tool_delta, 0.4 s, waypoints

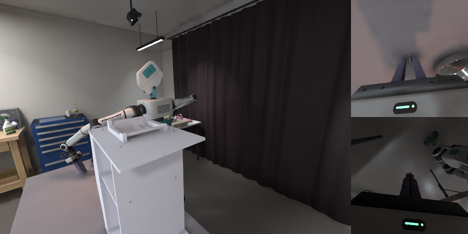R -98 565 1871, -28 95 -10, -5 -12 -99, 2. L -791 687 1095, 37 93 3, -8 0 100, 24. Base. Camera 703, -1 22 98, 100 3 0

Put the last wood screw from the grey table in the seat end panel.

R500500500500500500498 L501499503500500500476 B500500500
